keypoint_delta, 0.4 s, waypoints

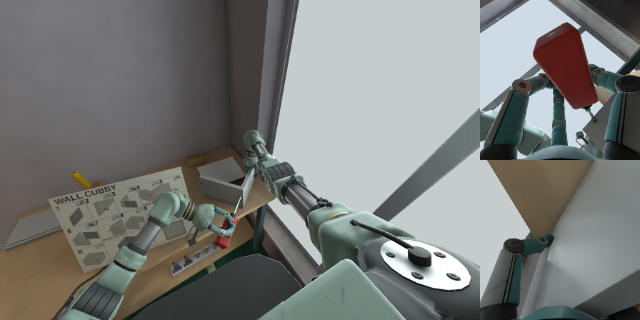R 65 647 620, 2 100 0, -94 1 33, 7, tips 0 -18 145, 2 7 145, -7 7 142. L -30 581 286, 86 50 -9, -49 87 12, 25, tips 0 49 146, 9 -2 140, 1 -2 143. Base. Head -26 41. Camera 1507, 0 66 75, 100 0 0

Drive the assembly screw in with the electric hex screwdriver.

R497514493543498484463502512t500540468i461472443m537475454 L503496505492512507504494501t500445475i465517463m537524447 E501500
